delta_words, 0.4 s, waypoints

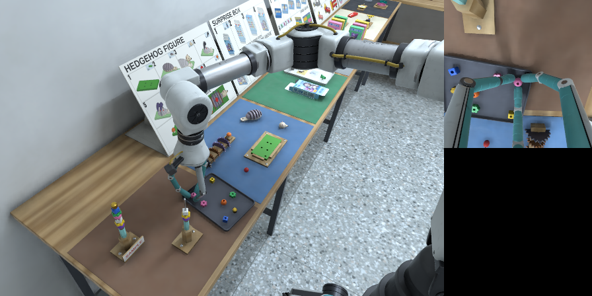R -55 656 533, 0 100 0, -50 0 87, 13, tips 0 -13 200, 11 6 199, -12 7 199. Camera 671, 2 67 74, 100 -4 0

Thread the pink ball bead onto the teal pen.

R up 21 tipaway 0 close 13t500502499i497498498m503498498
